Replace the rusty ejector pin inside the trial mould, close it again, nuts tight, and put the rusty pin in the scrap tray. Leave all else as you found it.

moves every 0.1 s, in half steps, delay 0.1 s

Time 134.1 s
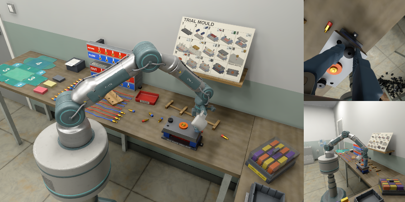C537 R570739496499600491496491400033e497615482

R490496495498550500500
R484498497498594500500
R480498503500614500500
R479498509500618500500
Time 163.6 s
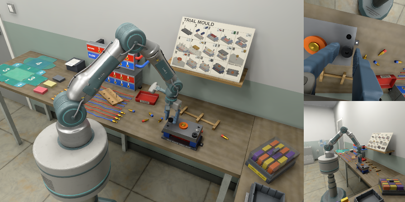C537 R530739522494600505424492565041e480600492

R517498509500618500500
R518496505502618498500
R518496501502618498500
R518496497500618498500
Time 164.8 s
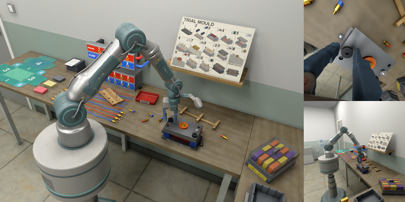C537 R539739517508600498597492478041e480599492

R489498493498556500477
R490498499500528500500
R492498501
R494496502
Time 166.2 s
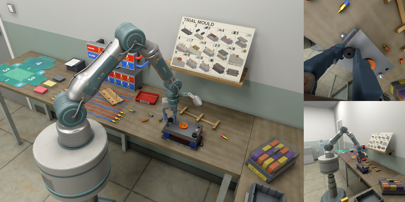C537 R538739519508600500599492510028e479599493

R491496515502382500500
R487496513502382500500
R485496509502382500500
R482496507502380500500
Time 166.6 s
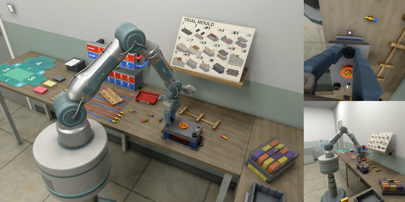C537 R536739521505600506564492577028e480599492

R482496503500380500500
R482496501500382500500
R482496497500382500500
R483496493500380502500
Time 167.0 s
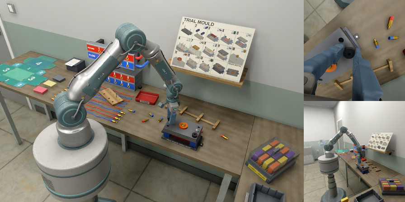C537 R533739522498600508470492595028e480599492

R485496491500380502500
R489496489500382500500
R491496487500382500500
R495496486498380500500
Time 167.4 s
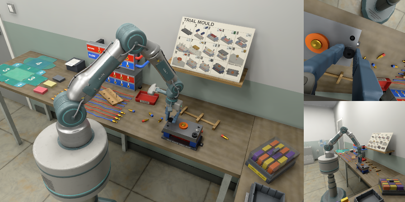C537 R530739520493600504407492536028e481600492

R497496486498380500500
R501496486498382500500
R505496488498382500500
R507496489498380500500
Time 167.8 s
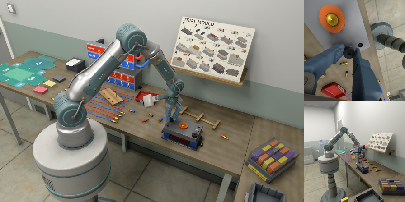C537 R531739517492600496413492451028e481600493

R509496491498380498500
R512496493500380498500
R512496497500386498500
R508496499498412498500
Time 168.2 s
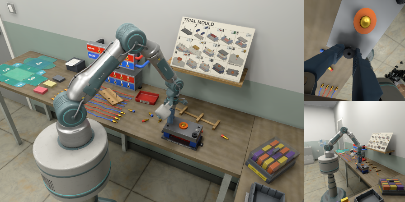C537 R533739515498600492484492402028e480600493

R504496500500444498512
R502496498500474498500
R498496494498500498500
R489496493498548500500
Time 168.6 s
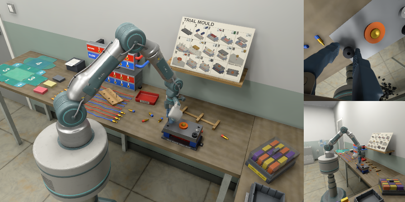C537 R535739514501600492519492402041e480600493

R482498495500594500500
R478498499500616500500
R478498505500620500500
R481496513500620500500
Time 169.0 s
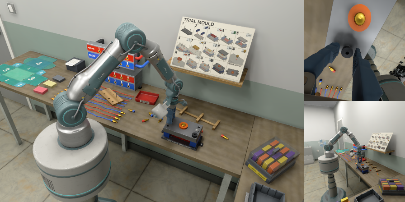C537 R531739514496600492453491412041e480600493

R483496515500618500500
R487498519502618500500
R491498521502618500500
R495498520502618502500
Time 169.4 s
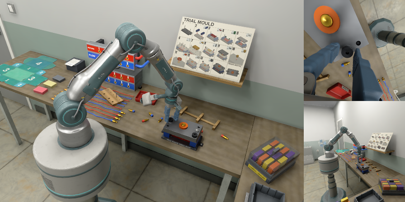C537 R529739518492600498402492482041e480599493

R499496520502618500500
R505496520502618500500
R509496517502618500500
R513498513502618500500
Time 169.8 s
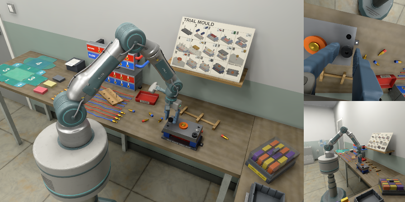C537 R530739522493600505424492565041e480599492

R517498509500618500500
R518498505500618500500
R518496503500618498500
R518496497500618498500
